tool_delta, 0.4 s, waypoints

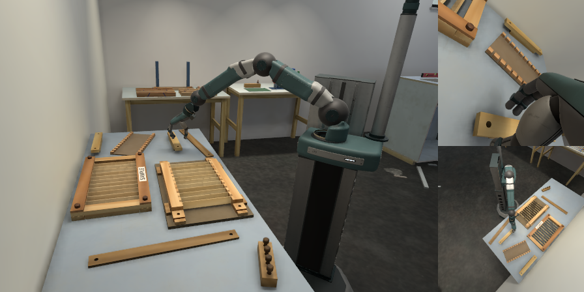R -181 527 1421, 8 99 12, -97 5 22, 49, tips 15 15 124, 21 79 125, 4 79 125. Base. Camera 617, 2 37 93, 100 -5 0

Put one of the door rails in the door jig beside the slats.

R445536507492463463500t500500500i500500500m500499500 B500500500
